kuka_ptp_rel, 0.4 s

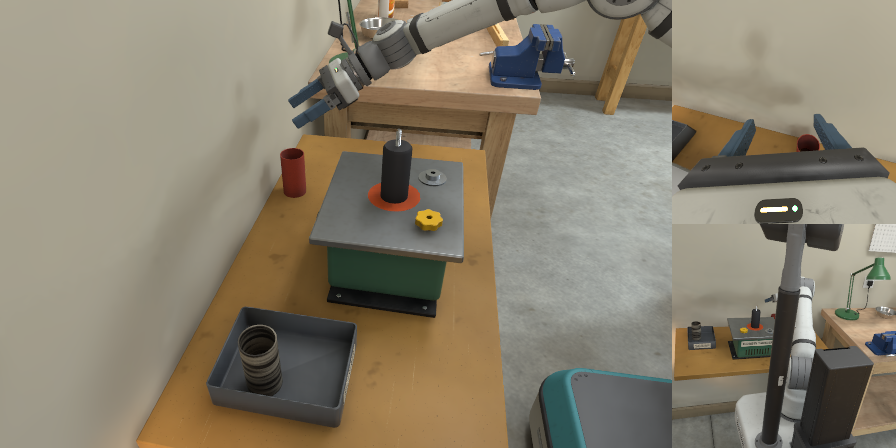R joints 18 58 61 76 32 85, 906 -159 223, 81 28 -52, 32 -95 -1, 84. Torso joints 492. Camera 680 694 632, 14 -77 -62, -99 -17 -1

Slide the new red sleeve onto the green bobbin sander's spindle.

PTP_REL {A1 2.60, A2 8.31, A3 -5.90, A4 3.10, A5 1.03, A6 -4.65}
